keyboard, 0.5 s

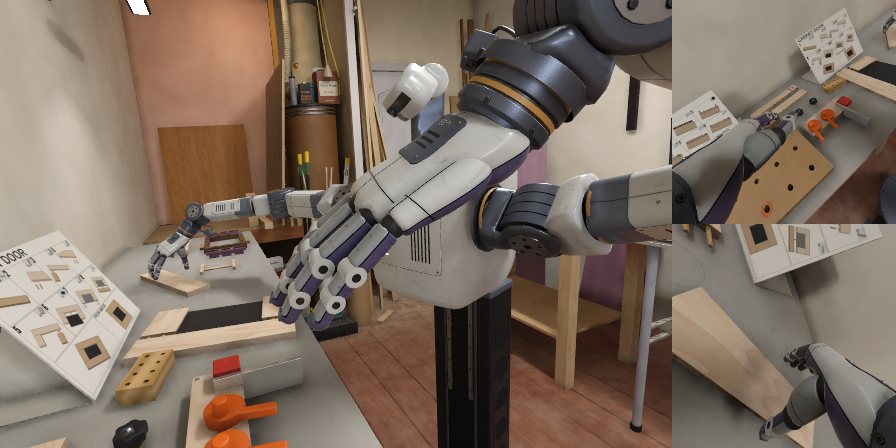R -612 337 1156, -27 94 21, -63 0 -78, 96, tips 15 -9 124, 21 103 125, 4 103 125, -13 104 122, -28 101 104. L 44 104 264, -2 97 25, 100 0 7, 36, tips 68 -88 86, 32 -134 106, 5 -144 112, -22 -135 107, -47 -114 93. Base. Camera 386, -1 18 98, 100 8 0

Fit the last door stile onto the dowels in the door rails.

R> f27 w1 L> x1
